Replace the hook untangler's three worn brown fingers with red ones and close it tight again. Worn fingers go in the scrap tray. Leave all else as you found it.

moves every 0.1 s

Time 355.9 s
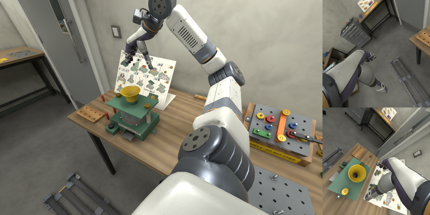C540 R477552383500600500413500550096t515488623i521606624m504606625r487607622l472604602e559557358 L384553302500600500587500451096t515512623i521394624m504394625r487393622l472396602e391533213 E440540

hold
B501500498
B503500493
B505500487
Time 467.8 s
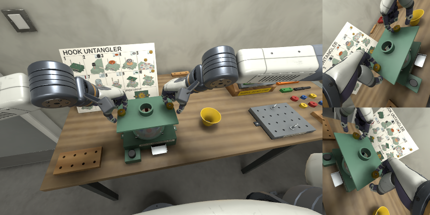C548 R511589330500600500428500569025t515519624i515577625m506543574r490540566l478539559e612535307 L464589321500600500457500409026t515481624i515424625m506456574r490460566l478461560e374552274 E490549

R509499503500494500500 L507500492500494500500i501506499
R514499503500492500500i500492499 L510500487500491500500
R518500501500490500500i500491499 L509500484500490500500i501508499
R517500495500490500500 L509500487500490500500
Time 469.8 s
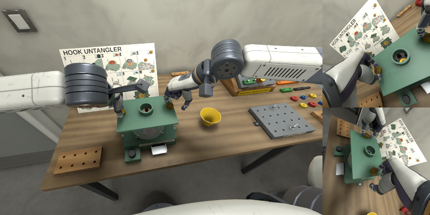C548 R515590332500600500410500543028t515519624i514581626m506543574r490540566l478539559e617539302 L465589324500600500517500401011t515472625i515435626m506456573r490460566l479461559e387548289 E490549

R505500508i501493499 Lt502482494i504521493m500500497l501500497
R495500508i501493499 Lt502481494m500500497r500500497l501500497
R484500503i501497500 Lm500500497r500500497
R481499496t500503500i501496500 Lm500500497r500500497l500500498
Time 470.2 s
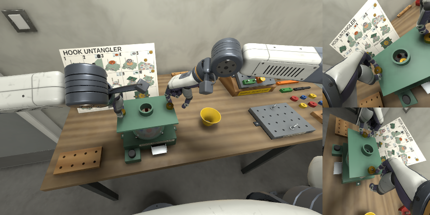C548 R514590334500600500410500543024t515519624i515574625m506543574r490540566l478539559e616539304 L465589324500600500517500401010t515471624i517436626m506456569r490460562l479461556e387548289 E490549

R484499493 Li502520493m500500497r500500497l500500498
R490499493t500503500i500496500
R494499495t500503500i500497500 Lm500500497r500499497l500499498
R497499496t500503500i500497500
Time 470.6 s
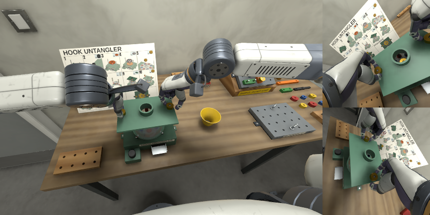C548 R509589332500600500410500544019t515523624i515570625m506543574r490540566l478539559e612538307 L465589324500600500517500401010t514472624i516436625m506456566r490460559l479461553e387548289 E490549

Rt500503500i500497500 Lt503481494m500500497r500499498l500499498
Rt500503500i500497500
Rt500503500i500497500 Lm500499498r500499498l500499499
Rt500503500i500497500
Rt500503500i500501500
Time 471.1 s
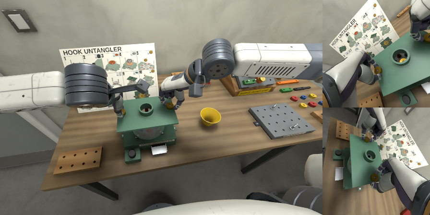C548 R508589332500600500410500544013t515527624i515567625m506543574r490540566l478539559e612538307 L465589324500600500517500401011t514472624i516436625m506455562r490458556l478459551e387548289 E490549

Rt500503500 Lr499498499l500499500
Rt499500500
Rt500505499i500493499m500500499r500500499 L501499499
Rt501512497i502486497m500500497r500500497l501501498
Rt501517495i502482495
Rm500500497r500500497l501501497
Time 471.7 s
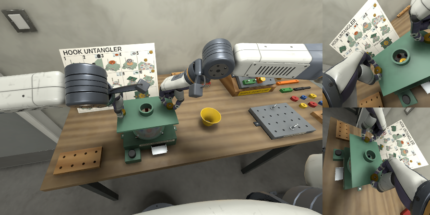C548 R509589332500600500410500544010t515530624i515565625m507543572r490540563l479540557e612537307 L465589324500600500517500401010t514471624i515436626m506455562r490457556l478458551e387548289 E490549

Rt501517495i502483495m500500497r500500497
R500500500500501500500m500500497l500500498 L501499499500501500500
R500500500500507500500m500500497r500500497l500500498 L501499499500507500500t504482494
R500500500500515500500m500500497l500500498 L501499499500515500500
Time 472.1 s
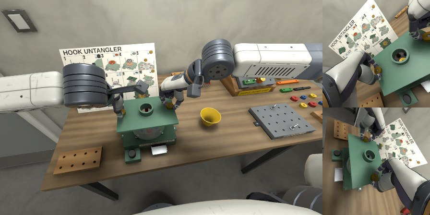C548 R508589331500600500413500549010t515529624i515565625m507543568r490540560l479540554e612537307 L465589324500600500511500401010t515471624i515436626m506455562r490457556l478458551e386548288 E490549

R500500499500525500500e491490504 L500499499500524500500
R500500500500532499500m500500497r500501497l500501498 L501499499500532499500
R500500500500535500500 L501499499500535499500
R500500500500536500500 L501499499500536499500
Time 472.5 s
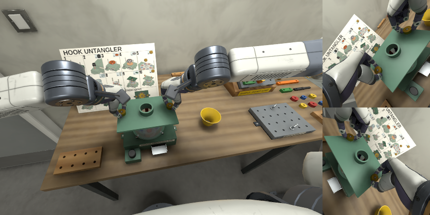C548 R508589331500600500441500581010t514529624i515565625m507544565r490541557l478541552e608533310 L465589324500600500470500405010t517471624i515436626m506455562r490457556l478458551e379551280 E490549

R500499500500536500500t503518494m500501498r499501499l500501499e472484516 L501499500500536500500
R500499500500536500500 L501499499500536500500
R500500500501536500500 L501499499500531499500
R500500500500536500500m500501499r500501499e463486516 L501499499500525499500t500482495
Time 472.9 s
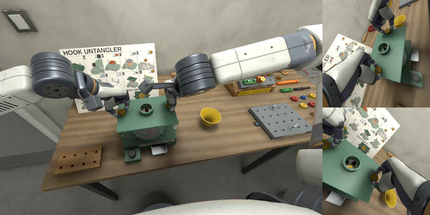C548 R508589331500600500486500599010t514529624i515564625m507545563r490542557l478542551e596528316 L465589324500600500432500427010t518471624i515436626m506455562r490457556l478458551e374554274 E490549

R500499500500535499500 L501499499500521499500
R500499500500535499500 L501499499500521499500
R500499499500535500500 L501499499500521499500
R500500499500536500500e464485506 L501499499500521500500
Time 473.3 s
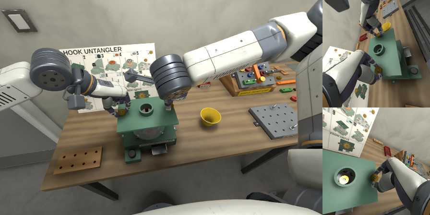C548 R508589331500600500533500594011t514529624i515565625m507545562r490542556l478542551e582524322 L465589324500600500414500448011t518471624i515436626m506455562r490457556l478458551e373556273 E490549

R500500499500536500500e462471498 L501499499500521500500t498482494e503501504
R500499499500536499500e463462492 L501499498500521500500
R500499499500536500500e465467490 L501499498500521500500
R501499500500536500500e468473490 L501499498500521500500t496482494
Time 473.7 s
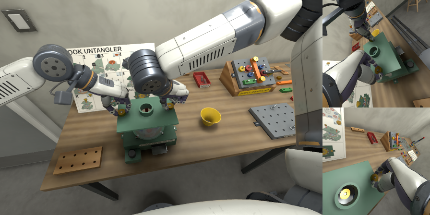C548 R508589331500600500574500567010t514529624i515565625m507545562r490542556l478542551e567512320 L465589324500600500403500474011t519471624i515436626m506455562r490457556l478458551e375556275 E490549

R501499500500535500500e470477490 L501499498500521500500
R500499499500534500500e474482491 L501499498500520500500
R500499499500527500500 L501499498499516500500
R501500499500493500500e505503502 L500500499500496500500t494482494i504521493
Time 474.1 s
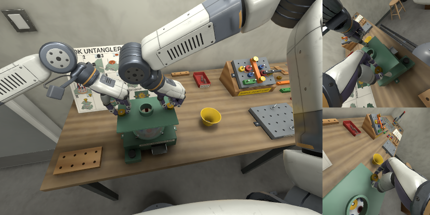C548 R508589331500600500594500534010t514529624i515565625m507545562r490542556l478542551e557505316 L465589324500600500400500495011t520472624i515436626m506455562r490457556l478458551e377558278 E490549

R501500499
Lt492482494
hold
L500499500
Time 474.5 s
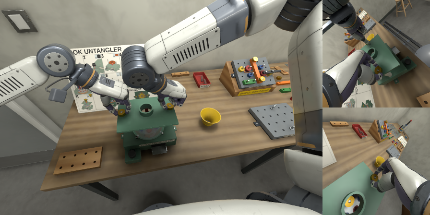C548 R508590331500600500588500548011t516529624i515565625m507545562r490542556l478542551e560507317 L465589324501600501401501486011t518471624i516435626m506455562r490457556l478458551e376558277 E490549

R500499500500502500500
R500499501500508500500
R500499501500516500500e490493496
R500499501500525500500e486490494
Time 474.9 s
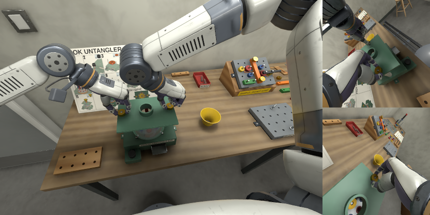C548 R508589332500600500594500534011t514529624i515565625m507545562r490542556l478542551e558506317 L465589324500600501401500486011t518472624i516436626m506455562r490457556l478458551e376558277 E490549

R500498500500530500500
R500499500500525500500e491499499
R501499500500517501500e492493495
R500498500 Lt492482494i503522492
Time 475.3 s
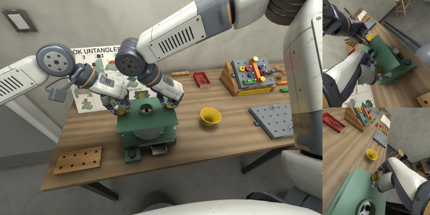C548 R508589332500600500600500504010t514529624i515565625m507545562r490542556l478542551e553504316 L465589324500600501401500486011t518472624i516436626m506455562r490457556l478458551e376558277 E490549

R500498500500503500500
Rt505518495
hold
Lt493483495i504521493
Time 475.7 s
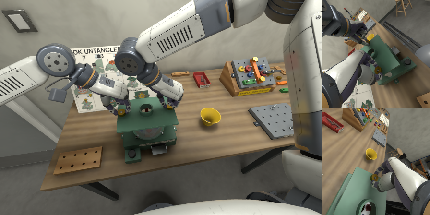C548 R508589332500600500600500503010t514529624i515565625m507545562r490542556l478542551e552503315 L465589324500600501401500486011t518472624i515436626m506455562r490457556l478458551e376558277 E490549

Lt496492498i502510497
Rt504517495i502485495 Lt500501500i500499500
Rt502508498i501493498 L500498500t500502500i500498500
Rt500499500i500501500 L500497500t500504500i500496500
R501499500500496500500t500498500i500502500 L500491500500499500500t499508500i500491500m500501503r500502502l500501502
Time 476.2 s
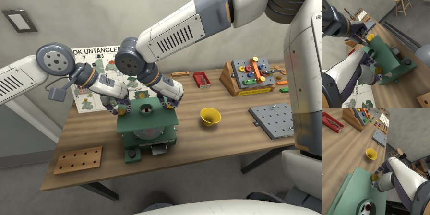C548 R508589332500600500600500504012t514528624i515566625m507545562r490542556l478542551e552503315 L465589324500600501401500487015t518475625i515433626m506455562r490457556l478458551e376557277 E490549

R501499500500489500500t500496500i500504500 L500482500500496500500t498504500i500495500m500501506r500501504l500501503
R500500500500479500500t500494500i500505500m500499503r500499502l500499501 L497475499500490500500t498511500i500490500r501503505l501502506
R500500499500471500500t501495500i500504500m500498507r500499504l501497503 L494474498500484500500t498520500i500481500m500500506r500501506l501501503
R500500499500466500500t501497500m500499508r500497505l501498505e513493494 L489477498500481500500t499530499i500471499m500500506r500500504l500500503
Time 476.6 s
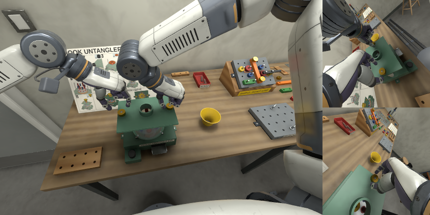C548 R508589332500600500596500528020t514523624i515571625m507544565r490541558l478540553e554502315 L464580324500600501403501475034t516487625i515419626m506456569r490460561l478460556e375553276 E490549

R500499499500465500500m500499507r500499506 L485480498500480500500t499525498i500475497m500500505r500499503l500500502
R500499500500465500500m499500505l500500502 L482483497500479500500m500500503r500500502
R500500500500464500500m499500502r500501503l500500502 L480485497499479500500r500500502
R500500500500464500500m500500502r500500502 L478487497499479500500l501500501
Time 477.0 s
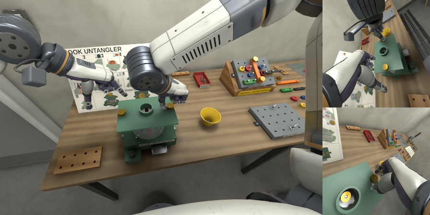C548 R508589332500600500571500570021t515522624i515572625m506543573r490540564l478539557e562500313 L457573323500600501414501448069t515512623i515399625m506456574r490459565l478460558e370549269 E490549

R500500500500465500500r500500502l500500502e528499495 L477489497500480500500r500501501e489489477
R500500500500465501500t500501500 L476490496500479500500r500501501
R500500500500465501500r500500501l501500502 L476492496500479501500l500501501
R501500500500465500500e537507495 L476493496500479501500
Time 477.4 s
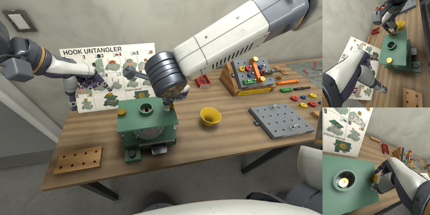C548 R508589332500600500530501596020t515522624i515572625m507543574r490540566l478539559e574502311 L448569322500600501433501426069t515512623i515399625m506456574r490460566l479460559e366545260 E490549

R501500501500465500500 L476494497500480500500
R500500500500465500500 L475494497500480500500
R500500500500465500500e539515491 L475495496500480500500
R500500500500465500500 L476495496500480500500
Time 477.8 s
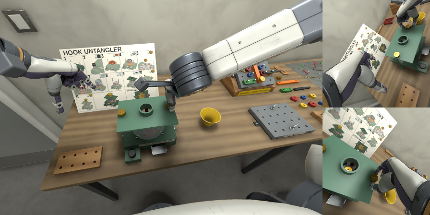C548 R508589332500600499482501598020t515523624i515572625m507543574r490540566l479539560e589506308 L438567320500600501456501410069t515512623i515399625m506456574r490460566l478461560e363544252 E490549

R501500500500465501500i500499500e537516488 L476496497499480500500
R501500500500465501500t500504500i500495500 L479496498499483501500
R500500500500465501500 L483497498500487501500
R500500501500474500500t500504500i500495500e519517496 L490498498500492500500
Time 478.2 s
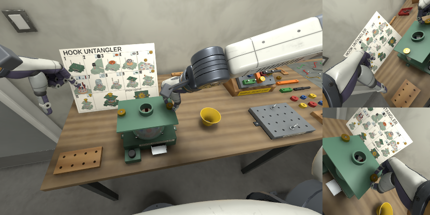C548 R508589332500600499438500579015t515525624i515568625m507543574r490540566l479539560e602513304 L430565319500600500478500402069t515512623i515399625m506456574r490460566l478461560e362544247 E490549

R500500501501487500500t500504500i500495500 L495500499500496500500
R500500500500496500500i500495500
Rt500499500i500497500
Rt500506498i501493498m500501499r500500499l500500499
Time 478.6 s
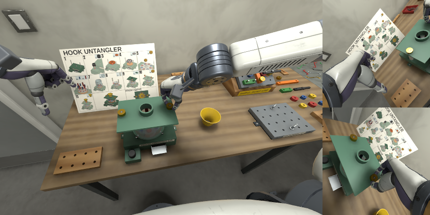C548 R508589332500600500429500571012t515527624i515565626m507543574r490540566l479539560e605516304 L428565319500600500482500402069t515512623i515399625m506456574r490460566l478461560e362544246 E490549

Rt501514496i502487495m500500497r500500497l500500497
Rt502519495i503482494m500500497
Rm500500497r500500497l501500497
Rm500500497r500500497l501501497
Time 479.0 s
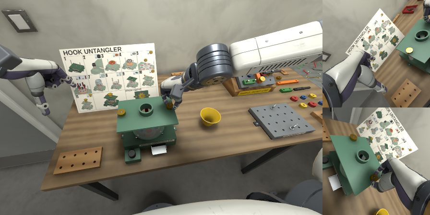C548 R508589332500600500429500571010t515529624i515564625m507543570r490540563l479539556e605516304 L428565319500600500482500402069t515512623i515399625m506456574r490460566l478461560e362544246 E490549

Rm500500497
R500500500500505500500m500500497r500500497l500500498
R500500500500512500500m500500497r500500497l500500498
R500501500500521500500
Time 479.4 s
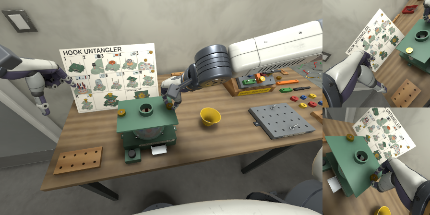C548 R508589332500600499437500578010t515529624i516564625m507544566r490540559l479540553e604515304 L428565319500600500482500402069t515512623i515399625m506456574r490460566l478461560e362544246 E490549

R500501500500528500500m500500497r500501498l500501498
R500501500500533499500e470483510
R500501500500535499500
R500500500500536499500m500501498r499501499l500501499
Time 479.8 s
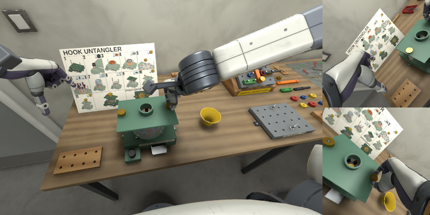C548 R508589332500600499477501597010t514529624i516564625m507544564r490541558l479541552e594509308 L428565319500600500482500402069t515512623i515399625m506456574r490460566l478461560e362544246 E490549

R500500500500537500500e459483510
R500501500500536500500
R500500500500536500500t505517495r500501499
R500500500500532500500
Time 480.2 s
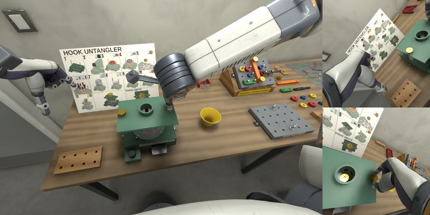C548 R508589332500600500526501597010t511529624i516564625m507545563r490542556l478542551e579504312 L428565319500600500482500402070t515512623i515398625m506456574r490460566l478461560e362544246 E490549

R500500500500527500500t508517495r500501499e471493503
R500500500500522499500
R500500500500521499500
R500500500500517500500
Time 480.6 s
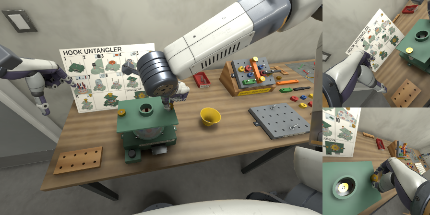C548 R508589332500600500554500584010t510529624i516564625m507545563r490542556l478542551e568502313 L428565319500600500482500402070t515512623i515398625m506456574r490460566l478461560e362544246 E490549

R500500500500512500500t510518495
R500500499500508500500
R500500500500500500500t513518495
R500500500
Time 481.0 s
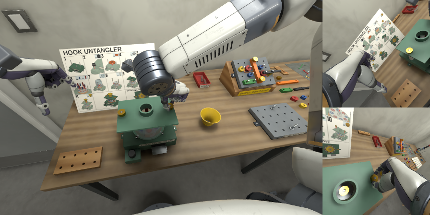C548 R508589332500600500559500581010t510529624i517563625m507545563r490542556l478542551e566502314 L428565319500600500482500402070t515512623i515398625m506456574r490460566l478461560e362544246 E490549

hold
hold
Rt513518494i501484494
hold
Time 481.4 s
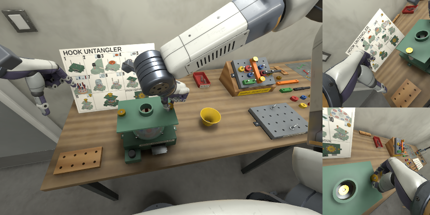C548 R508589332500600500558500582010t511528624i516564625m507545563r490542556l478542551e567502314 L428565319500600500482500402070t515512623i515398625m506456574r490460566l478461560e362544246 E490549

hold
hold
Rt513519494i501485495
hold
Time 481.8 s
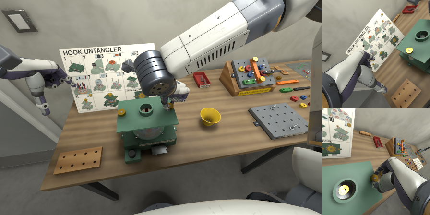C548 R508589332500600500558500582011t512528624i515564625m507545563r490542556l478542551e567502313 L428565319500600500482500402070t515512623i515398625m506456574r490460566l478461560e362544246 E490549

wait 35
R500499500t509514496i501489497
Rt503505499i500496499
R500498500t500499500i500501500
R501495500t500497500i500503500
R502484500500498500500t501495500i500505500
